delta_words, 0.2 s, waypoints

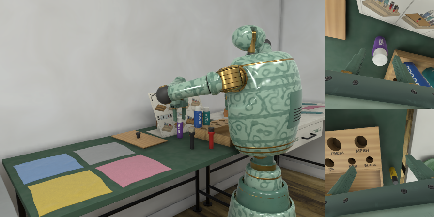R 455 320 1735, 0 100 0, 67 0 74, 110. L 91 344 1548, 0 100 0, 76 0 65, 61. Base. Camera 466, -1 18 98, 100 3 0

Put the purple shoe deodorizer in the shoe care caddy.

R right 0 L down 30 tipaway 0
